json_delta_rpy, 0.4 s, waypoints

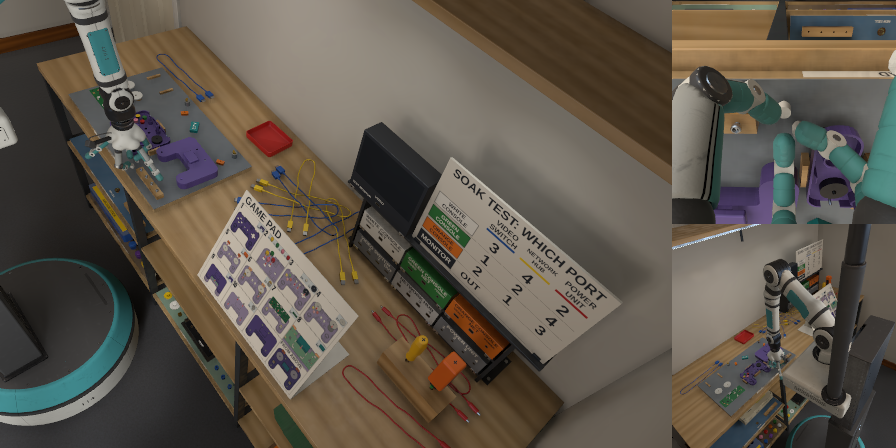R 428 -33 844, 0 0 -100, 83 56 0, 18, tips 0 -17 133, 113 -37 129, 10 14 133, -10 14 133, -111 -36 131. Base. Camera 40 -1109 1983, 51 37 -78, 73 -66 17

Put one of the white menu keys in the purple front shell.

{"arm": {"position": {"x": 0.0, "y": 0.0, "z": -14.0}, "rotation": {"roll": 0.0, "pitch": -0.1, "yaw": 0.3}, "grip": 0.11, "thumb": {"thumb_x": 0.0, "thumb_y": 0.1, "thumb_z": -0.7}, "index": {"index_x": 0.4, "index_y": 0.1, "index_z": -0.5}, "middle": {"middle_x": -0.4, "middle_y": -0.4, "middle_z": -0.8}, "ring": {"ring_x": -0.1, "ring_y": 0.1, "ring_z": -1.6}, "little": {"little_x": -2.0, "little_y": -0.6, "little_z": -2.2}}, "base": {"forward": -0.2, "left": 0.4, "turn_left": 0.0}}
